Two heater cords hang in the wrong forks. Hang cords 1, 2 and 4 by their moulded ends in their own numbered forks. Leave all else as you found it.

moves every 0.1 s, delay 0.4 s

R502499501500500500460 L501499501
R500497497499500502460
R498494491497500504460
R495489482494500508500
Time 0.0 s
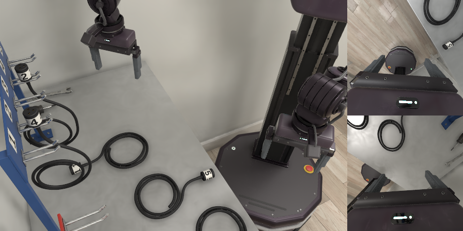C547 R463631414500600500406500534110e489527475 L571649351500600500406500534110e643621399

R492484472492500512460
R489479461489501516460
R487475454486502518470 L502500500
R486473451484505519500e496508496
R486472450482508518500
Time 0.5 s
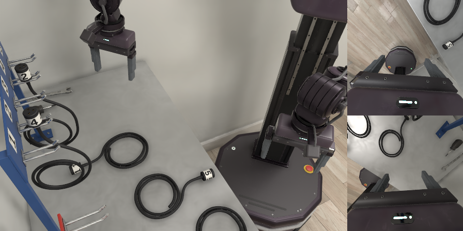C547 R460627406489599492406492534076e489526475 L571648351500600500406500534110e643621399

R486472451480512516500
R486472453477515514500e493513486
R486472454475515512500e496496479
R487470453474515511500e498487472
R489472456474513510500e499487469
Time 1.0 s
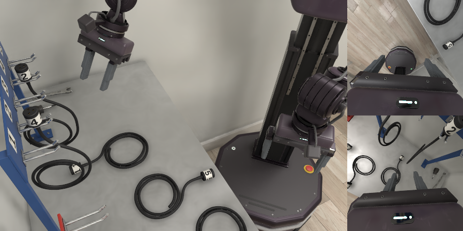C547 R452613378455583467417476551046e486533473 L571649350500600500406500534110e643621399

R492476462477510509500
R494481471482507506500
R496487481487504504500
R499492491492502502500
R501496498
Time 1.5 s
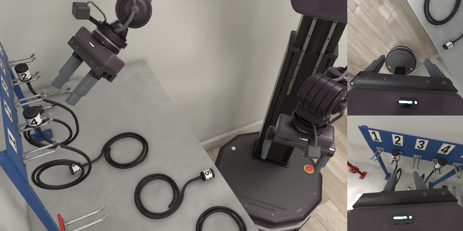C547 R445599354431553451438492578046e486528459 L571649350500600500406500534110e643621399

hold
hold
R501499500
hold
hold
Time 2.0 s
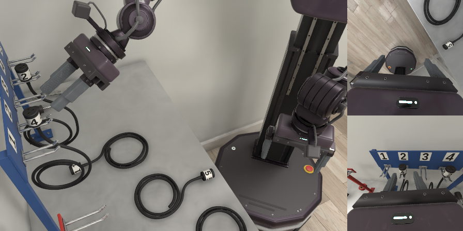C547 R444595349427544447442501581046e486528455 L571649351500600500406500534110e643621399

hold
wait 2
R503498502
R503497502
hold
hold
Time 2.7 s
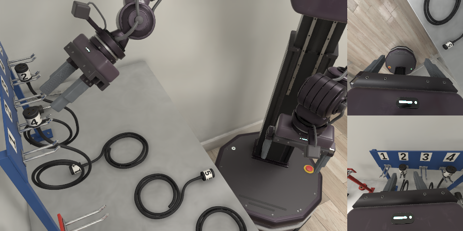C547 R444595348427544447441500581046e486528455 L571649351500600500406500534110e643621399

hold
R500500499
R497501497
R493502493
R491504489
R489506488
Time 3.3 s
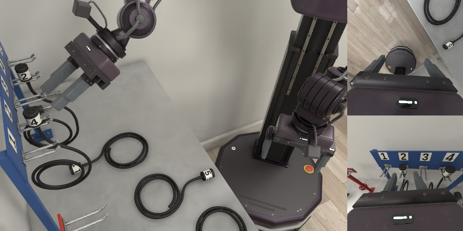C547 R444595348427544447442500581046e486528454 L571649351500600500406500534110e643621399

R488506488
R490504490
R494503494500501501460
R497501497500501501460
R498499499500500500460
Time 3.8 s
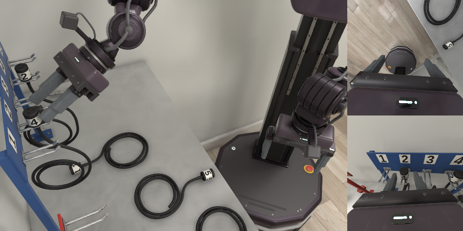C547 R438598342427544447442500581046e486527447 L571649350500600500406500534110e643621399

R500499500500500500461
R501499501500500500500
hold
hold
hold
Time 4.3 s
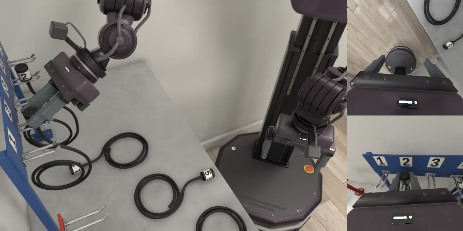C547 R435599340427544448442500582024e487527443 L571649351500600500406500534110e643621399

hold
hold
hold
hold
hold
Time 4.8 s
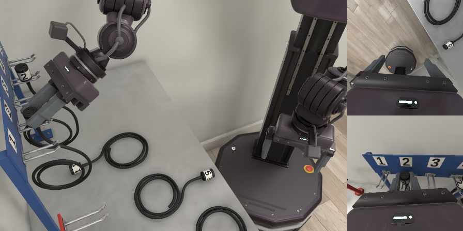C547 R435599340427544448442500582024e487527443 L571649351500600500406500534110e643621399

hold
R502497502
R505495503
R510492505
R516491508
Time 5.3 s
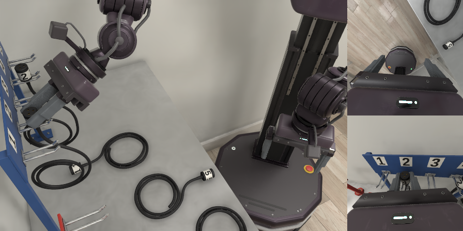C547 R435599340427544448442500582024e487527443 L571649351500600500406500534110e643621399

R522493513e500497509
R527496518499500501500
R529501526499500503500
R528506533499500503500
R524508535498500504500e498510529
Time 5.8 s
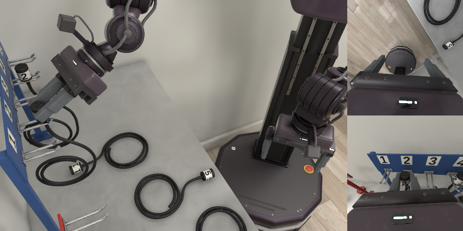C547 R441597343427544448442500581024e486526448 L571649350500600500406500534110e643621399

R520509535498500504500e500509529
R520509534498500504500e503499522
R519509536498500504500e509474504
R515508539499500504500e516452484
R508507543e524444468
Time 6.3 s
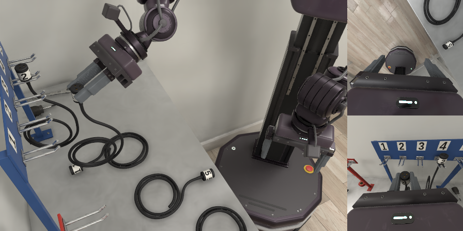C547 R454600360425538447442499581024e485531464 L571649351500600500406500534110e643621399

R500505546e527449464
R489501547500501499500e523465475
R479496543500501498500e514482499
R470492534500500498500e507493526
R465490523501500497500e504500541
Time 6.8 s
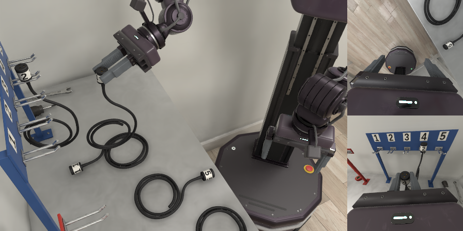C547 R460605382423534446442498581024e496507455 L571649350500600500406500534110e643621399

R460489511501500496500e504502536
R457487501502500496500e503502521
R459486495502500497500e500506518 L502500499
R465487494502501497500e497509514
R475490498
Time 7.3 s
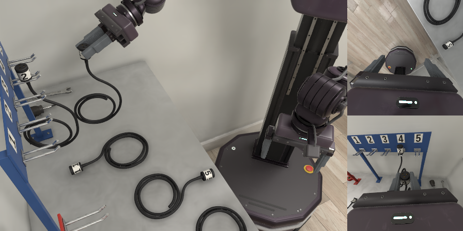C547 R442601397425539447442500581024e501502466 L571648351500600500406500534110e643620399

R485492500500500499500
R494495500
hold
hold
hold
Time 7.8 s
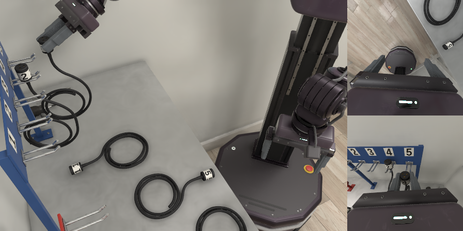C547 R425596395427544448442500582024e501504472 L571649350500600500406500534110e643621399

hold
hold
R502499500
hold
hold
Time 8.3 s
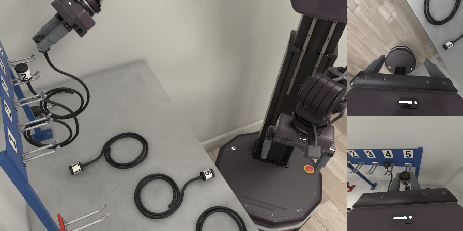C547 R424596394427544448442500582024e501504472 L571649350500600500406500534110e643621399

hold
hold
R499499500
R497499499
R493499498
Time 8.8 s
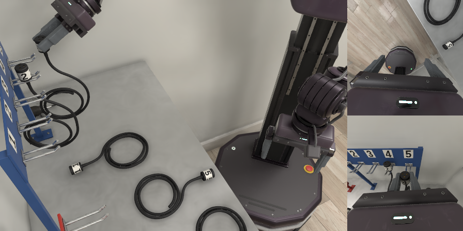C547 R424596394427544448442500582024e501504472 L571649350500600500406500534110e643621399

R490498497
R488499495
R486501494
R487502494e490511494
R488502495
R491503496
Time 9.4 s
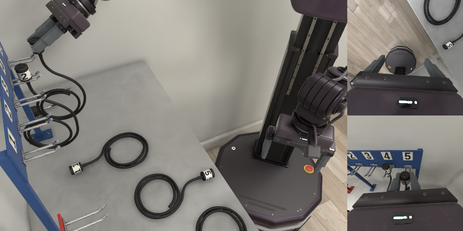C547 R420596393427544448442500582024e498507471 L571649350500600500406500534110e643621399

R494503498
R497502499
R500501500
hold
R501499501
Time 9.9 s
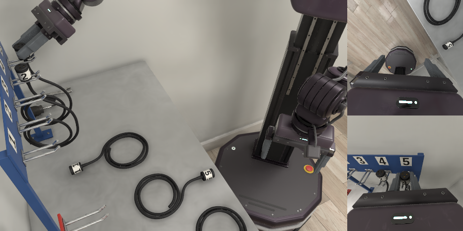C547 R413599389427544448442500582024e494512470 L571649350500600500406500534110e643621399

hold
hold
R501499501500500500522
hold
hold
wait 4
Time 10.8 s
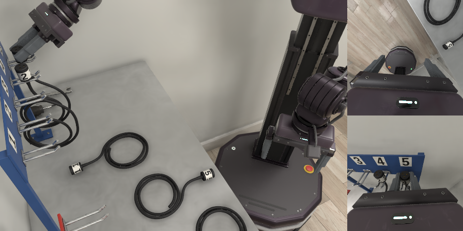C547 R412599389427544448442500581024e494513470 L571649350500600500406500534110e643621399

hold
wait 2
R505498503
R510497506500500500509
R516494510
R522493513e510485501
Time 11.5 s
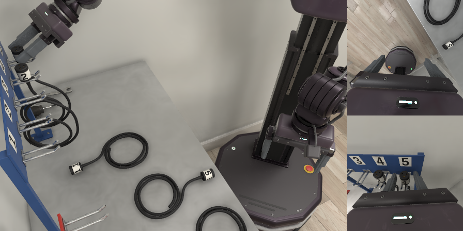C547 R412600389427544448442500582046e494513470 L571649350500600500406500534110e643621399

R525492509500502501500e510486500
R525492500500504502500e506492501
R521493486499506502500e498503500
R517495476498507502500e489514498
R514497471498508503500e482524496
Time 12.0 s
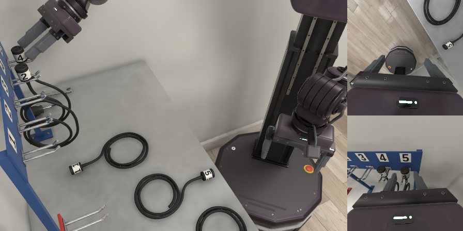C547 R419597393426544448443500582047e499506471 L571648351500600500406500534110e643621399

R511496472499507503500e480531495
R508497480499506502500e483529497
R505497488499504501500
R504497495
hold
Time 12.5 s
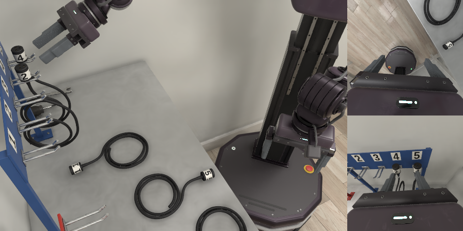C547 R429595382419539457453500588055e493514470 L571649350500600500406500534110e643621399

R502498501
hold
hold
R499500500
R495501499
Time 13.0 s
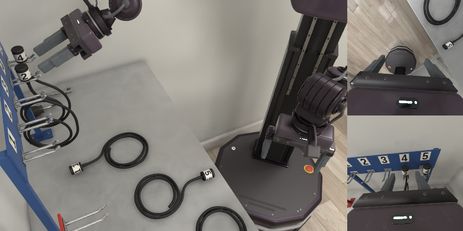C547 R430594378416538460457500590055e490519470 L571648351500600500406500534110e643621399

R491503496
R487506495
R485507494e493514492
R485507493e493514491
R488505494e494513493
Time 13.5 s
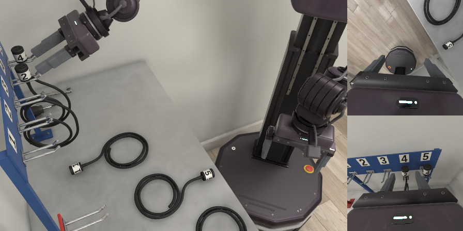C547 R427595376416538460457500590055e489521469 L571649350500600500406500534110e643621399

R491502497500500501460
R495501499500500501460
R498500500500500500460
hold
R502499501500500500460
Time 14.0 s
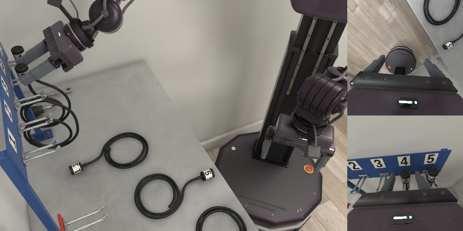C547 R419599373416538460457500590055e487527466 L571649350500600500406500534110e643621399

R502499501500500500464
hold
hold
hold
hold
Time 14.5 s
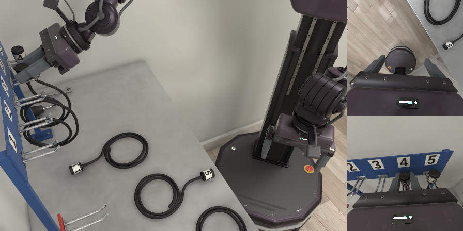C547 R418600372416538460457500590025e486528465 L571649351500600500406500534110e643621399

hold
R503497502
R504494503
R508492504
R513491506
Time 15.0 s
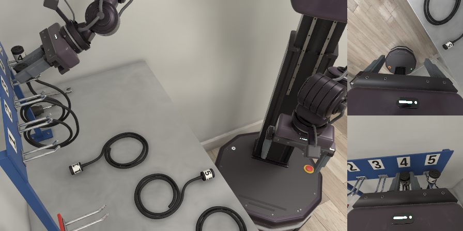C547 R418600372416538460457500590025e486528465 L571649350500600500406500534110e643621399

R519492508
R524493507e503492503
R526495500e500501501
R526497490
R522500482e490534502
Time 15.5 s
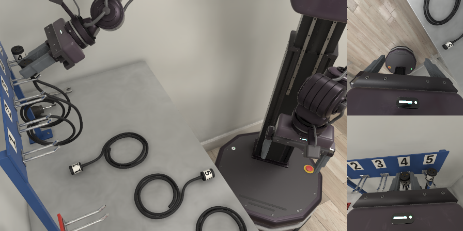C547 R423597374416538460457500590025e488525468 L571648350500600500406500534110e643621399

R515499480e489536497
R511498482e493517486
R513497478e497491466
R519497468e500481449
R521498462e501489446
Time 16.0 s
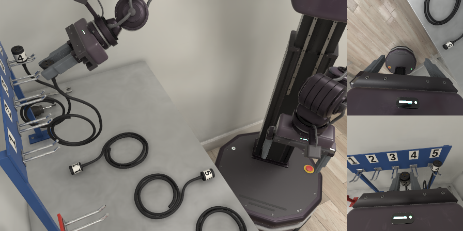C547 R435596368416538461457500590025e485535468 L571649350500600500406500533110e643621399

R520499464
R516499471
R511498481
R507498490
R504498496
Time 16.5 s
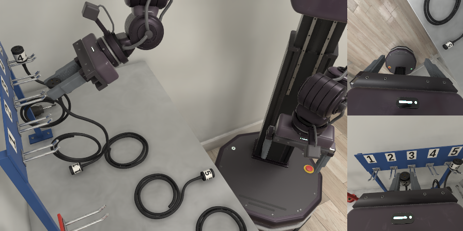C547 R443596352416538461457500590025e485530446 L571649350500600500406500533110e643621399

hold
hold
hold
hold
R502498501
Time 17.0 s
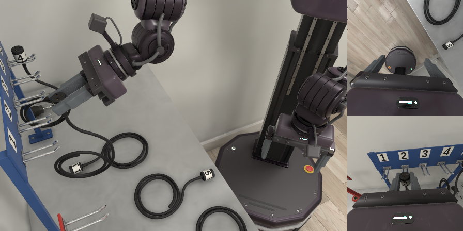C547 R446596346416538460457500590025e487529438 L571648351500600500406500534110e643621399

hold
hold
hold
hold
hold
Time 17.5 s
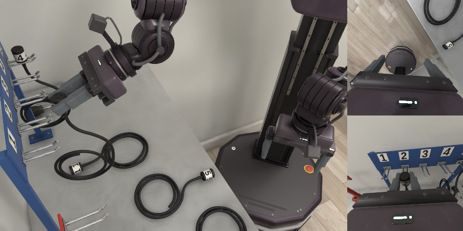C547 R446596346416538460457500590025e487529438 L571649350500600500406500534110e643621399

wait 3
R500499500
R497499499
R493499497
R491499495
R488499494
R486500494
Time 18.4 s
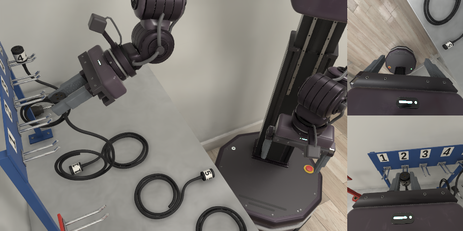C547 R446596345416538461457500590025e487529438 L571649350500600500406500534110e643621399

R486502494
R488503495
R491503496
R494503497
R497502499
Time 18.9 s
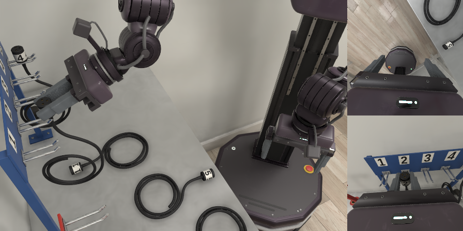C547 R438597342416538461457500590025e487529436 L571649350500600500406500534110e643621399

R500501500
R501500501
hold
hold
R502499501
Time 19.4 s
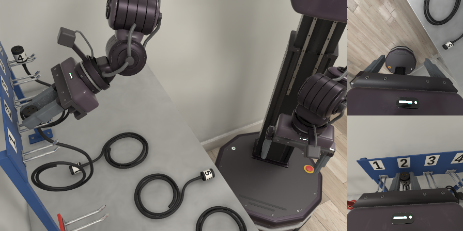C547 R434599340416538460457500590025e488530434 L571649350500600500406500534110e643621399

R502499501500500500530
hold
hold
hold
hold
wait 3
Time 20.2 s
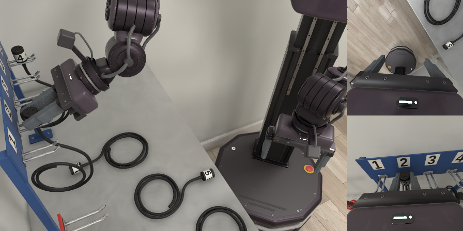C547 R434600340416538460457500590028e488530434 L571649350500600500406500534110e643621399

hold
hold
hold
hold
hold
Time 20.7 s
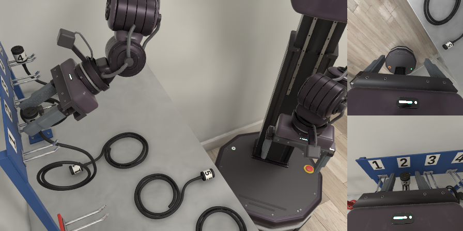C547 R434600340416538460457500590055e488530434 L571649350500600500406500534110e643621399

hold
hold
hold
hold
hold
